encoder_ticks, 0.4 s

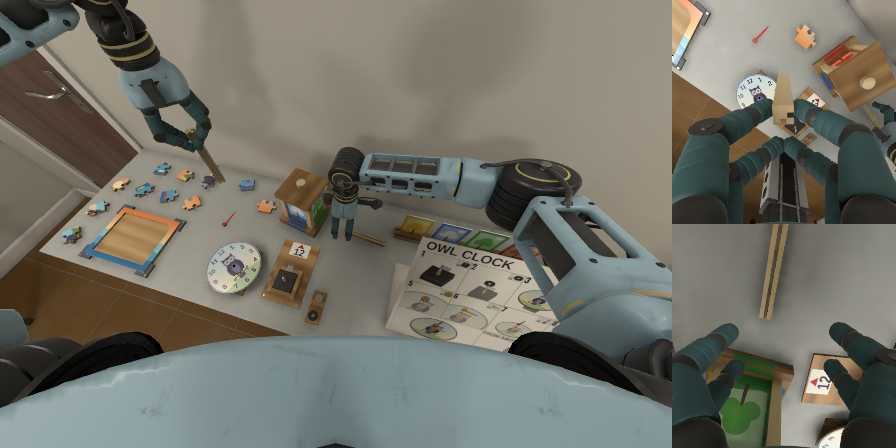R joints 73 18 -96 87 -106 79 80, 449 -23 102, 0 0 -100, -99 15 0, 75, tips 18 -45 131, 19 45 131, -19 45 131, -19 -45 131. L joints 114 57 -99 98 -75 99 -24, 476 276 376, 0 -1 -100, 41 -91 0, 10, tips 19 13 131, 19 -14 131, -19 -6 128, -19 6 128. Torso joints 786. Base. Head 0 60. Camera 121 1 669, 50 0 -87, 0 -100 0
2875,2257,961,3041,839,2941,2960,75,18,-45,131,19,45,131,-19,45,131,-19,-45,131,3344,2698,926,3162,1189,3179,1769,10,19,13,131,19,-14,131,-19,-6,128,-19,6,128,786,0,0,2048,2047,2732

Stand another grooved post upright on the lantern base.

2817,2230,928,2971,797,2878,2946,75,18,-46,131,19,46,131,-19,45,131,-19,-45,131,3344,2698,926,3162,1189,3179,1769,0,19,2,127,19,3,124,-19,1,125,-19,-1,124,786,0,0,2048,2048,2732
